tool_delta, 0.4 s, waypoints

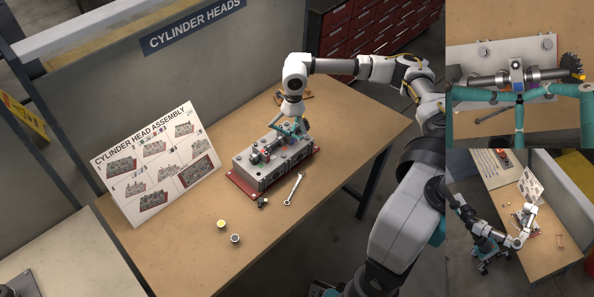R 161 997 911, 0 100 0, 100 0 5, 8, tips 0 -10 166, 10 5 166, -9 5 166. Base. Camera 1952, -8 75 66, 99 10 0

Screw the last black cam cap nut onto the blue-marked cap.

R500501500501500622492t500507496i489496494m510494493 B500500500
